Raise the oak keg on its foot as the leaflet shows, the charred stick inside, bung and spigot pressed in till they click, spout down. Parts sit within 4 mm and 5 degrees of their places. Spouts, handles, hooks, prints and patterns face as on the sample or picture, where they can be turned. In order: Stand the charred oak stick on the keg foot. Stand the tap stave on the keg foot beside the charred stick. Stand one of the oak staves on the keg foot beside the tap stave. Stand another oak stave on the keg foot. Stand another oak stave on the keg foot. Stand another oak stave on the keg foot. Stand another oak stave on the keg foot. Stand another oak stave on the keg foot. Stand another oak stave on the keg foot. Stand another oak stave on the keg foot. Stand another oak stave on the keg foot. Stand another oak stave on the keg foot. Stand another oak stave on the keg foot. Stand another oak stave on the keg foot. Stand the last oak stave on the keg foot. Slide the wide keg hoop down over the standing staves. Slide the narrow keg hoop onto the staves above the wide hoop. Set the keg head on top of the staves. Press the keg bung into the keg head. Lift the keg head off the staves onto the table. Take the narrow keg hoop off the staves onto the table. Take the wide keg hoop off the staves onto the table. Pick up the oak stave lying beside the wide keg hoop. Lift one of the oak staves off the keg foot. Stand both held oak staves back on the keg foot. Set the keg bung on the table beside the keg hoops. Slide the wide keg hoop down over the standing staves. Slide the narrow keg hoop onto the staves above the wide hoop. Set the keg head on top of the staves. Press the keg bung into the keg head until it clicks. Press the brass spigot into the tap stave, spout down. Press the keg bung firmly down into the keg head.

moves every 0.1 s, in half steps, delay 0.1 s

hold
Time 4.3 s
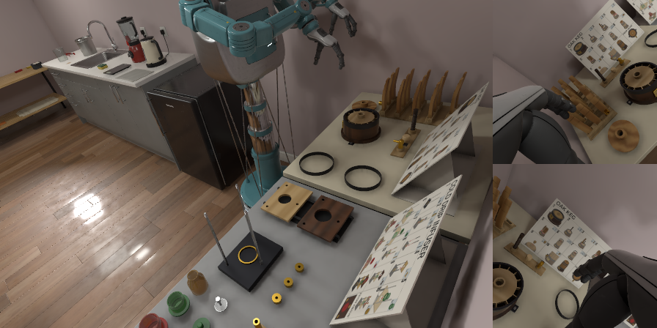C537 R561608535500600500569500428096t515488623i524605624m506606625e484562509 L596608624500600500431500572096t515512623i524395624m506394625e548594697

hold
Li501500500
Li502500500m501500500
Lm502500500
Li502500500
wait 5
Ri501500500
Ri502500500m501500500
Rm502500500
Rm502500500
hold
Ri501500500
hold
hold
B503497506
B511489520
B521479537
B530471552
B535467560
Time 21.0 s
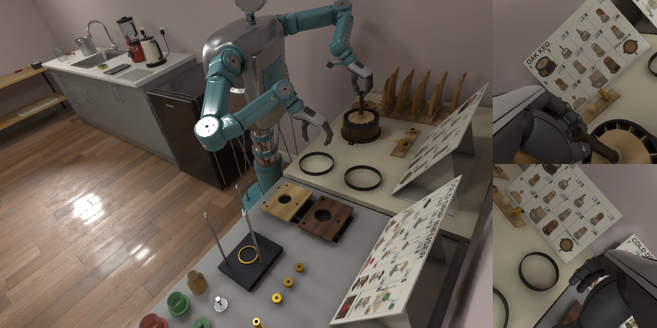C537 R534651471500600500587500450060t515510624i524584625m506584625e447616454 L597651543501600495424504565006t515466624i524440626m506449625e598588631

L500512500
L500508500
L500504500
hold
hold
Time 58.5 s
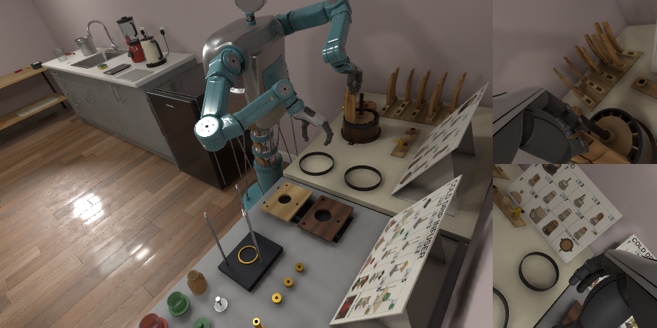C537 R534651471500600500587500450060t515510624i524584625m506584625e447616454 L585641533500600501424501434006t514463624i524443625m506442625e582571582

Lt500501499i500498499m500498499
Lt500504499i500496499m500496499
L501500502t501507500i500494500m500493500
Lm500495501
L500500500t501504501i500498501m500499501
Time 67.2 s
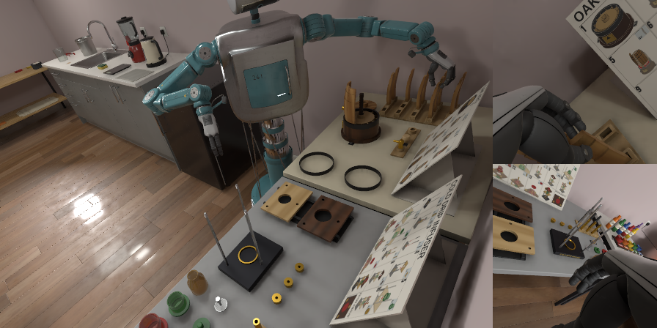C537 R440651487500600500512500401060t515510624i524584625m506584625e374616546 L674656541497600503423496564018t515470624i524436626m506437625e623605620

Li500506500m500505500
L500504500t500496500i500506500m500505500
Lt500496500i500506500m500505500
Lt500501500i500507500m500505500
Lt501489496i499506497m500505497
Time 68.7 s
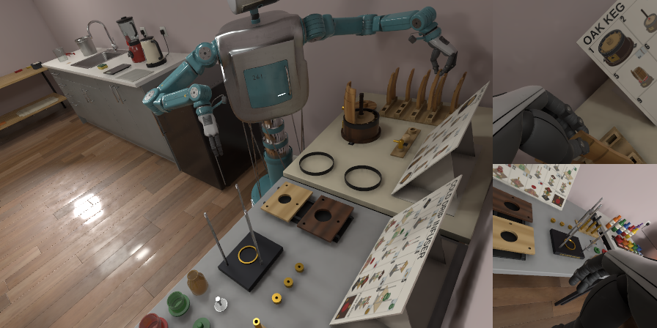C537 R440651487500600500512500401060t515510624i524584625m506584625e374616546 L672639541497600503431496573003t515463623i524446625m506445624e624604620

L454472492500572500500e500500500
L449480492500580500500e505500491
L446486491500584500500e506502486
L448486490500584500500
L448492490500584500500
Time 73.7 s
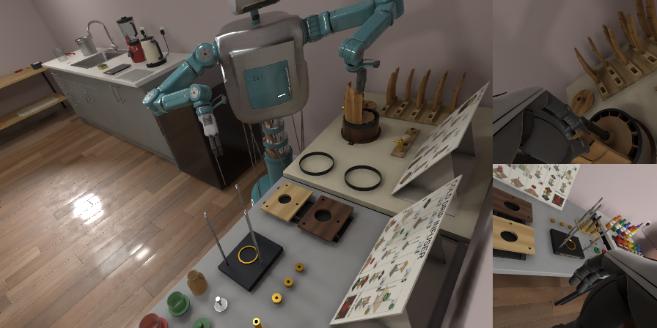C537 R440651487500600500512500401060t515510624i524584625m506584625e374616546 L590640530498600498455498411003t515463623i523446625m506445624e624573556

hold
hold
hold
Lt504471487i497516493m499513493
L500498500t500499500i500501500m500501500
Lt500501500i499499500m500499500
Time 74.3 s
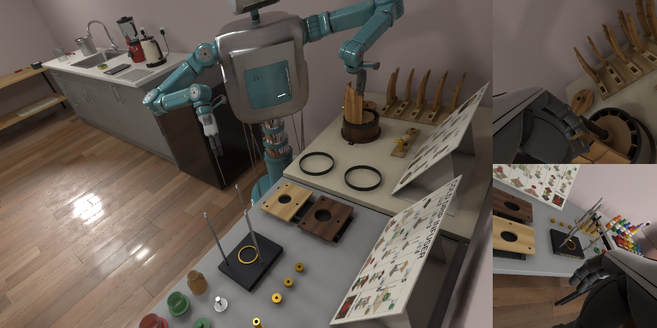C537 R440651487500600500512500401060t515510624i524584625m506584625e374616546 L590641529498600499455498411003t515464623i526446625m505445625e623573556

Lt500501500i498498500m501499500
Lt501501499i499498499m500498499
Lt501501499i499497499m500498499
Lt501504500i500492500m500493500
hold
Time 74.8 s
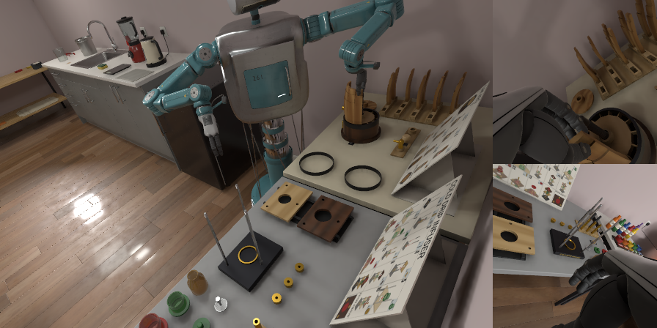C537 R440651487500600500512500401060t515510624i524584625m506584625e374616546 L590641529498600499455498411010t515467623i524442625m506442624e623573556

Li500496501m500496501
Lt500501500i500499500
Lt500500501
hold
L500492500
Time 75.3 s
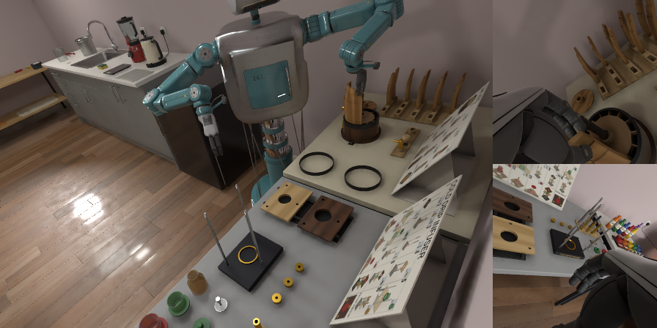C537 R440651487500600500512500401060t515510624i524584625m506584625e374616546 L590641530498600499455498411019t515470624i524437625m506437625e623573556

L500482500e499488503
L503468501502496499500e502484508
L510454502502488499500e504480516
L526456503500470500500
L543470506500448500500
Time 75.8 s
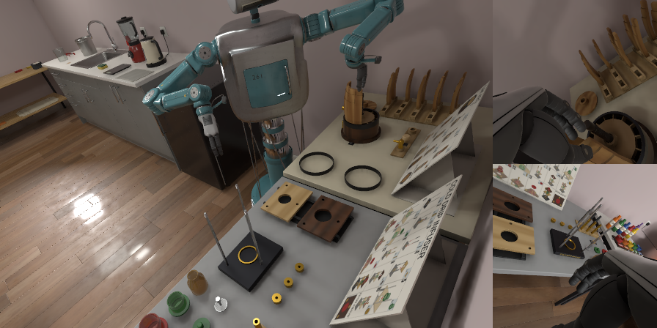C537 R440651487500600500512500401060t515510624i524584625m506584625e374616546 L591633530499600499461499408018t515470625i524437625m506437625e625570560

L557486507500432500500
L566496507500422500500
L568502507499418498500
L569502508499416498500
L569502508499418498500
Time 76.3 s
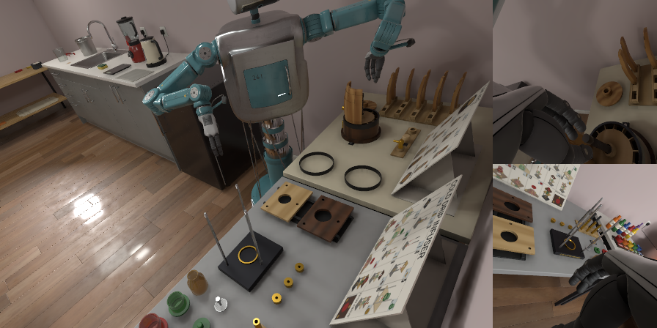C537 R440651487500600500512500401060t515510624i524584625m506584625e374616546 L607630531499600498527498404018t515470625i524437625m506437625e631577575

L569502508499418498500
L568502507499418498500
L569502508500416500500
L569502508500416500500
L569502508501418497500
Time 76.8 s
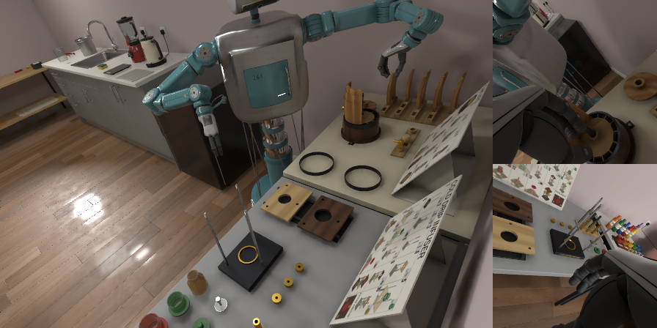C537 R440651487500600500512500401060t515510624i524584625m506584625e374616546 L626631533501600498587498450018t515470625i524437625m506437625e632584588

L568502507501418497500
L568502507499418498500
L568504507499418498500e494526538
L569506508502416499500e493530535
L571510507502416499500
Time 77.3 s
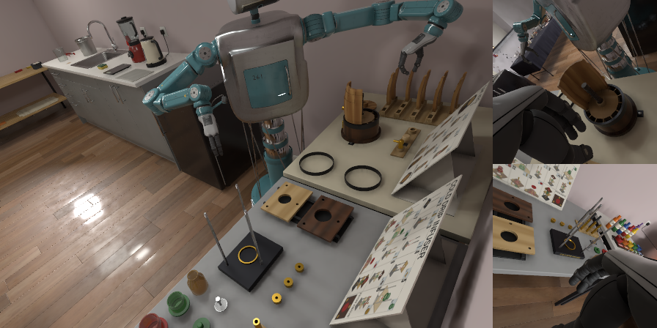C537 R440651487500600500512500401060t515510624i524584625m506584625e374616546 L646632536502600501595497532018t515470625i524437625m506437625e632590598

L570512506499418498500
L569516508501418497500
L569518508501416497500
L569518508499416498500e491528531
L568518507499418498500e489526528
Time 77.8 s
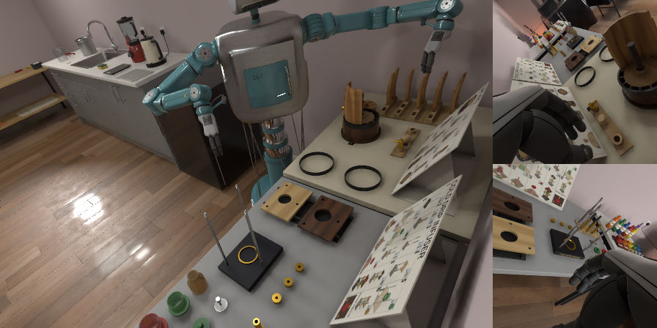C537 R440651487500600500512500401060t515510624i524584625m506584625e374616546 L663635538502600503552496585018t515470625i524437625m506437625e630597606

L568520507500418500500e491520522
L570520506502416499500
L571520507502416499500
L568520507501416497500
L568520507501418497500
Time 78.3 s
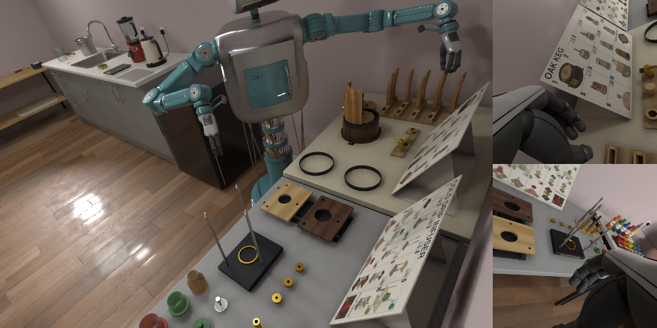C537 R440651487500600500512500401060t515510624i524584625m506584625e374616546 L681641540498600504478496597018t515470625i524437625m506437625e628598611

L565520506499422498500e505496491
L555526504500432500500
L542532504502448499500
L528540502502466499500
L513544500499482498500
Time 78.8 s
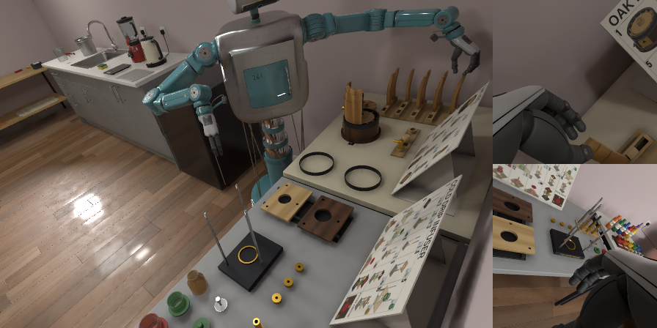C537 R440651487500600500512500401060t515510624i524584625m506584625e374616546 L696648541496600503427495568018t515470625i524437625m506437625e630596607

L504540500
L500528500
L500516500
hold
hold
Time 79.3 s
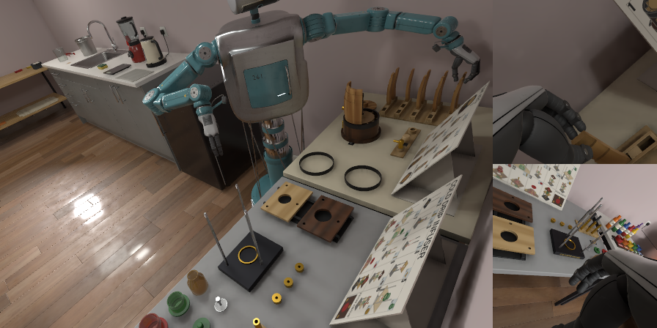C537 R440651487500600500512500401060t515510624i524584625m506584625e374616546 L697655541497600502423496564018t515470625i524437625m506437625e630596607

hold
L499502498t500494500i500505500m501505500
L499504498
Lt500494500i500505500m500505500
L500502500t500494500i500505500m500505500
Lt500496500i500505500m500505500
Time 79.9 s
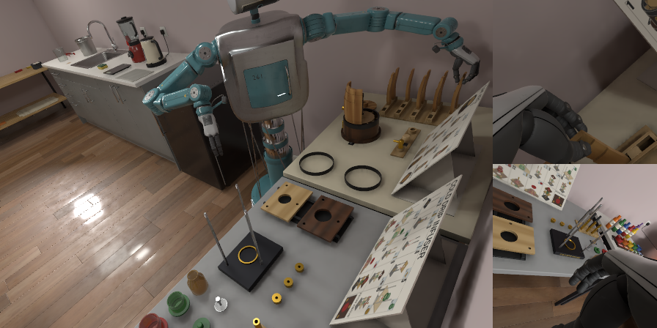C537 R440651487500600500512500401060t515510624i524584625m506584625e374616546 L697656541497600502423496564008t515465625i524442626m506442626e630596606

Lt500497499i500501500m500501500
Lt502476489i498510495m499510494
L500498500t506457474i495519490m498519488
L500490500t509447460i494527484m497526481
L500478500t509450462i496528484m498526482
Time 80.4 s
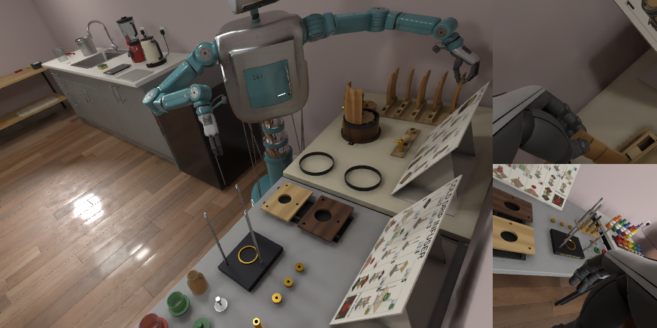C537 R440651487500600500512500401060t515510624i524584625m506584625e374616546 L697655541497600503423496564003t516461624i518443625m506444625e630596606

L500458500t508451463i500529484m498526483
L497440499
L492432497503508501500
L485430492502520499500e503502496
L471442483500538500500
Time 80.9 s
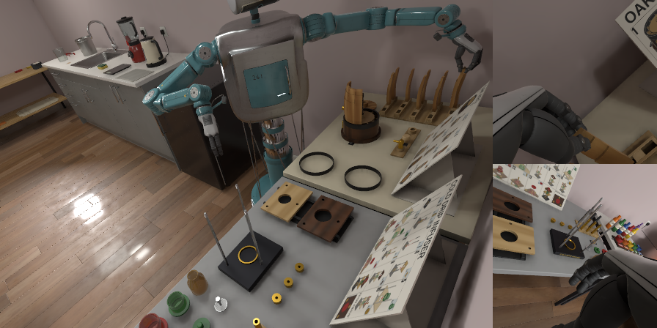C537 R440651487500600500512500401060t515510624i524584625m506584625e374616546 L694639540497600503430496572002t518460624i523443625m506444625e630596607

L459456480500554500500
L447468479501568502500
L438476479501576502500
L434484484500580500500t505452464i495528484
L429490488500582500500
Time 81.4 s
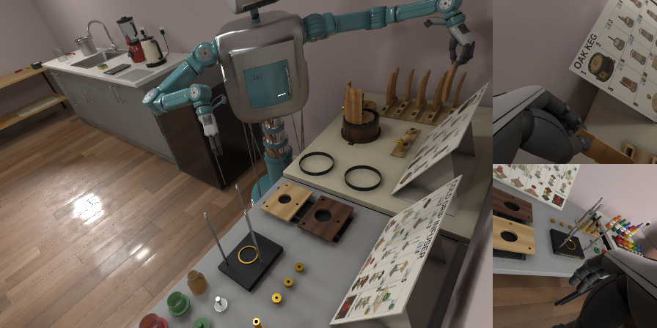C537 R440651487500600500512500401060t515510624i524584625m506584625e374616546 L681632535500600505481495598002t518460624i523443625m506444625e630595607

L429494493501582502500e503502483
L429498493501582502500e505494479
L431500492499582503500e506486477
L429502493501582502500e505484475
L430502494501582502500t504452464
